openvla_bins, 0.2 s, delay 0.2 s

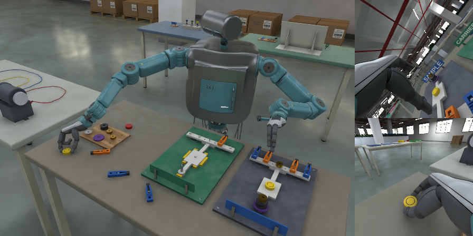R -496 142 1180, -10 98 -19, -99 -8 9, 20, tips 15 21 124, 15 69 126, 7 43 74. L 370 114 1034, -15 96 -24, 38 28 88, 96, tips 15 12 123, 21 -106 124, 4 -106 125. Base. Camera 748, 2 -86 -51

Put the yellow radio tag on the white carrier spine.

128 123 125 128 128 128 9 128 131 127 128 125 127 128 128 128 128 128 128 128 128 128 255 128 128 128 128 128 128 128 128 128 128 128 128
